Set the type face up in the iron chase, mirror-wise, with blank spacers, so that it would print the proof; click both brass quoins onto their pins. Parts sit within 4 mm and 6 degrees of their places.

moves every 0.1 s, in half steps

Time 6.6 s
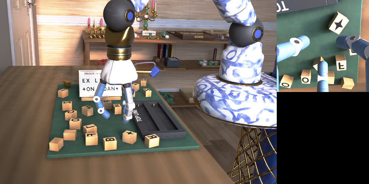C519 R491574429502600505453505412046t500469647i526515647m473515646e538468476

R548498475520500489500
R542502478518498492500
R529504485511498494500
R514502493
R504500498501500498500
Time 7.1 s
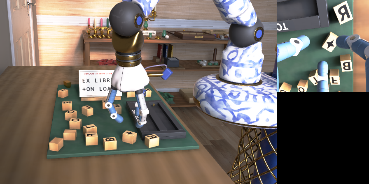C519 R499574425508598515454517413046t500469647i526515647m473515646e539471469

hold
R500500500
R500502500
R500518500
R500534500
R500540500
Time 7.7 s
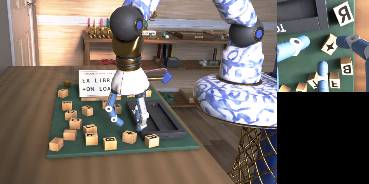C519 R499578425508598516454518413046t500469647i526515647m473515646e538472468

R500534500t500503500i497498500m502499500
R500522500t500509500i493496500m507496500
R499512502t500512500i490494500m510495500
Rt500502499i498499499m502499499
Rt500503498i494497497m505497498
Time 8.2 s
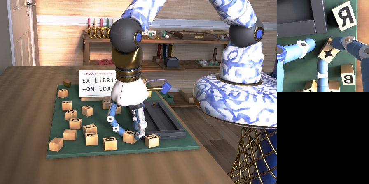C519 R499583425508598515454518413031t500478647i521512647m478512647e536475467

R500500500t500505497i490495495m509496496
Rt500507497i489494495m511495495
Rm511496496
R500498500m510497496
R500488500
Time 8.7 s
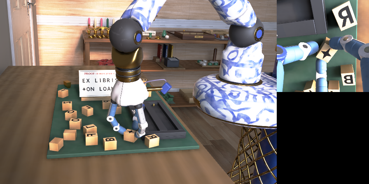C519 R499583425508598516454518413024t500484643i520507645m479508645e536475466

R500476500
R500460500
R500454500
R500466500
hold
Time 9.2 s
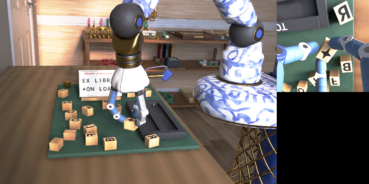C519 R499575425508598515454517413024t500484643i520507645m479508645e539471468

hold
hold
hold
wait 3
R516492509500492500500
R533486517498480499500
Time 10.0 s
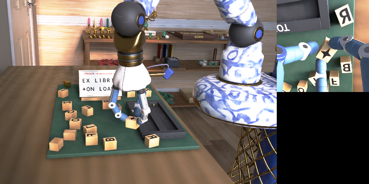C519 R501574426508598516458517411024t500484643i520507645m479508645e539470469

R550484525495468496500
R559488530492458493500
R569492533494450492500
R571496534495446490500
R566504533495450490500
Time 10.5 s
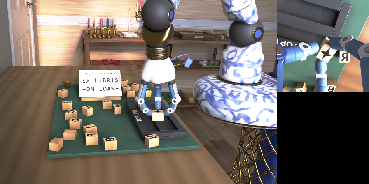C519 R517572434508599513498514401024t500484643i520507645m479508645e547460477

R559510530495458490500
R547512522498470493500
R532512515500480494500
R515508507500490497500
hold
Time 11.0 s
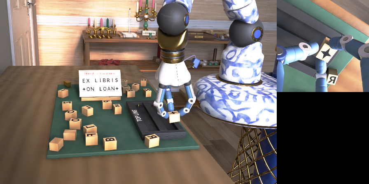C519 R526574438509599513519511403024t500484643i520507645m479508645e550456481

hold
hold
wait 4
R500512497
R500526494
R498526496
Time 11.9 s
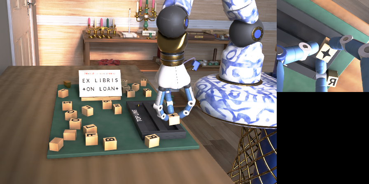C519 R526577438509599513519511403024t500484643i520507645m479508645e548458480

R498518499
R500510500499500507500
R500504500498500514500
R502502501496500517500
R504502501497500516500
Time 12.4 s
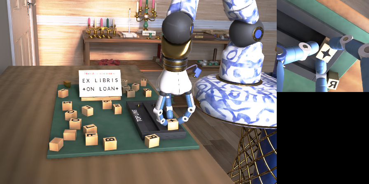C519 R526580437502599512518511402024t500484643i520507645m479508645e550457478

R504504501
R504508498499500504500
R503510497
R502508494
hold
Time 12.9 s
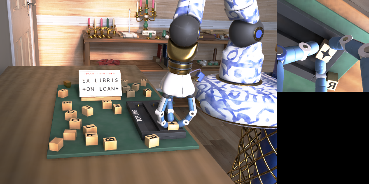C519 R526582437497599511518511402024t500484643i520507645m479508645e552457476

hold
R500500500i490499497
hold
hold
hold
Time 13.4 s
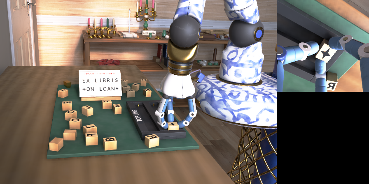C519 R526582436497599511518511402024t500484643i520507645m479508645e552457476

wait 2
Ri490498497m510498497
Rt500498501i492499498m508499498
Rt500493503i498503500m502502500
Rt500488503i504506501m497505501
Rt500489502i505507501m496506501
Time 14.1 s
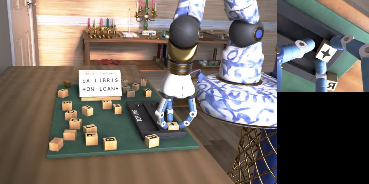C519 R526582436497599511518511402034t500475646i522510646m477510646e552457476

Ri505507501m497507501
Ri504505501m498504501
R500496500i503504500
R500492500
R500480500i501501500
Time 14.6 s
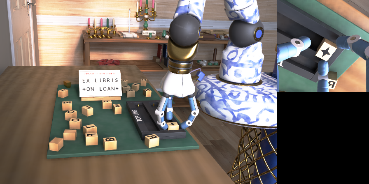C519 R526581436497599511518511402044t500471646i526516646m475515647e552457477

R500468500t500498500i501500500m498501499
R496468526500512500500
R491476563498528499500m499500500
R483482599496546499500
R479486622496558499500
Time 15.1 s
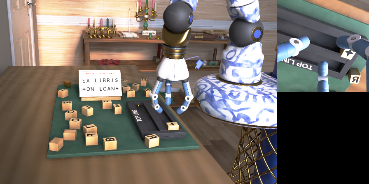C519 R524574451500600509494509401046t500469646i527516646m473516647e557451485

R480488631496566499500
R480492633496572502500
R480494636496574502500
R479498635496572502500
R479500632497570503500
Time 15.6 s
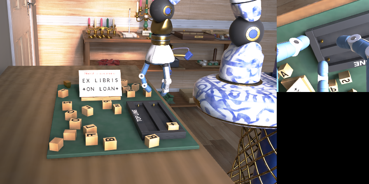C519 R519573486502600502435503424046t500469646i527516646m473515647e565446499

R482502632497570503500
R482506622499562504500
R483508609500552503500
R485508585500538503500
R489508559500526503500
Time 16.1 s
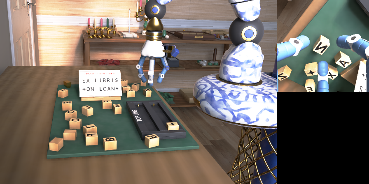C519 R515574514500600499408500462046t500469646i527516646m473515647e564446508

R495506530502512501500
R498502511
hold
hold
R503516500
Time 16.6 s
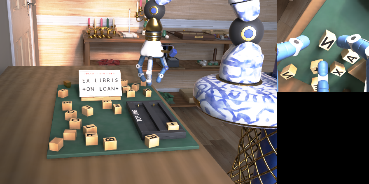C519 R515575516500600500406500465046t500469646i527516646m473515647e563447509

R502532501
R500538500
R500532500t500502500i498498500m503498500
R500522500t500508500i493496500m508496500
R500512500t500511500i490494500m511494500
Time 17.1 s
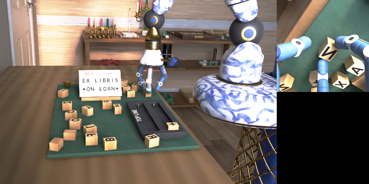C519 R515583516500600500406500465037t500474646i523514647m478513647e556450510

R500504500t500510500i491495500m505497500
Rt500504500i501500500m500500499
Rt500499500i497499499m505498498
Rt500502499i492496497m510495497
Rt500506497i488494495m513493495
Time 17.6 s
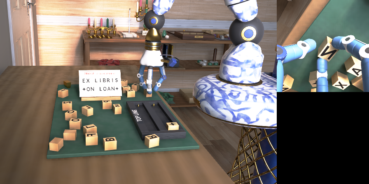C519 R515583516500600500406500465028t500481646i522510647m480509647e555450510

R500498500t500507497i486494494m514494494
R500488500
R500476500
R500462500i487497495
R500454500
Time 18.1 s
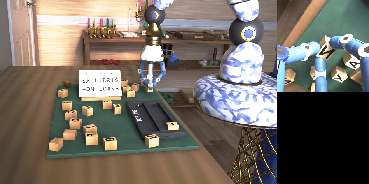C519 R515578516500600500406500465022t500487643i521508646m480506646e559448510

R500466500
hold
hold
R500500500
hold
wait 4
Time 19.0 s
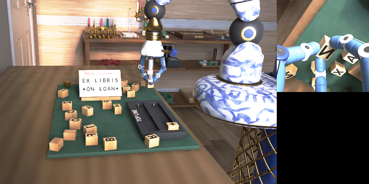C519 R515575516500600500406500465022t500487643i521508646m481506646e563447509

R504494477500490500500
R506490450498476499500
R511486420497458500500
R514488401494446500500
R515490384493432499500
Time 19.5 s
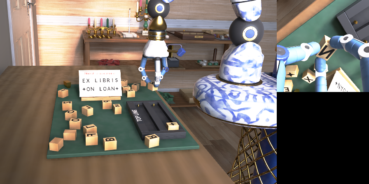C519 R517572498500600498423499436022t500487643i521508646m481506646e567445505

R516492374493424496500
R517496370493422496500
R518498368493420496500
R517502370494422495500
R516504368494422495500
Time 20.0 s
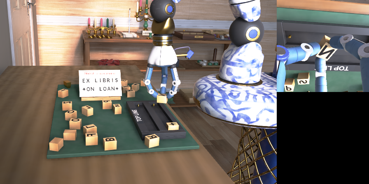C519 R522572464507600496483498402022t500487643i521508646m481506646e562447498

R515508381494432495500
R514510398494444495500
R510510421495460496500
R505508449497476497500
R502504476
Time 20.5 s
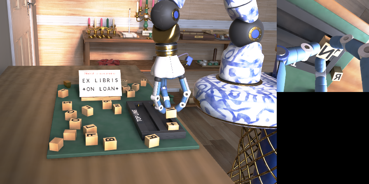C519 R524574443512599497521495402022t500487643i521508646m481506646e552453490

R501502493
R500500500500500500500
hold
hold
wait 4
R500512497497498500500
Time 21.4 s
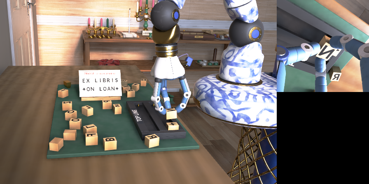C519 R524574443512599497522495403022t500487643i521508646m481506646e552453489

R501526496496498499500
R501528496
R501520498
R500510500499500507500
R499504502497500513500
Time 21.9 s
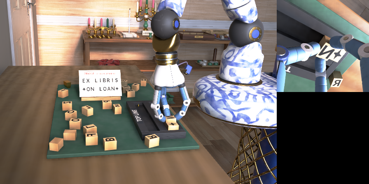C519 R524580442509599495523493403022t500487643i521508646m481506646e549455488

R502500501497500516500
R504502501497500516500
R506506500
R504508498499500504500
R501508496
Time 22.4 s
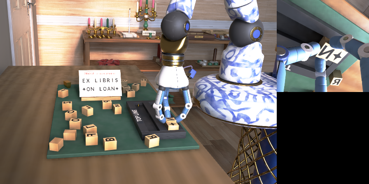C519 R525581442500600493523493403022t500487643i521507646m480506646e553453486

R502506494
R501504496
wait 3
Ri493499498m507499498
Ri499500500m501500500
Rt500499500i501501500m499501500
Rt500498500i501501500m499502500
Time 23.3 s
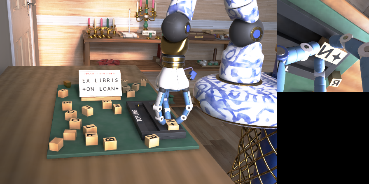C519 R525582442500600493523493403024t500485643i523506646m479505646e552454485

Rt500497500i502502500m499502500
Rt500497500i502502500m498502500
Rt500491502i504505500m496506500
Rt500490502i502505500m497506500
Rt500491502i500505500m498506500
